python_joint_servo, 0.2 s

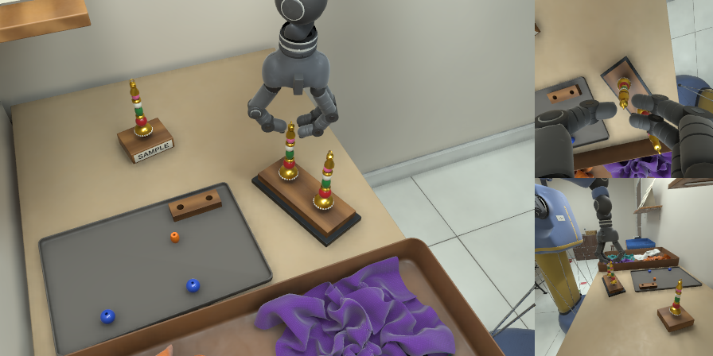R joints 115 54 -121 117 -74 7 -25, 668 -358 171, 1 0 -100, -100 9 -1, 18, tips 0 -21 159, 15 20 161, -15 19 160. Torso joints 707. Base. Camera 807 324 820, -9 -66 -75, -99 13 1
arm.servo_j([2.000, 0.949, -2.111, 2.042, -1.299, 0.122, -0.440])
arm.gripper.move(0.018)
arm.move_thumb(0.000, -0.021, 0.159)
arm.move_index(0.015, 0.020, 0.161)
arm.move_middle(-0.015, 0.019, 0.160)
torso.move(0.707)
base.move(0.000, 0.000, 0.000)

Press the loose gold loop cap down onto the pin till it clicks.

arm.gripper.move(0.019)
arm.move_thumb(0.000, -0.022, 0.159)
arm.move_index(0.015, 0.020, 0.160)
arm.move_middle(-0.015, 0.020, 0.160)
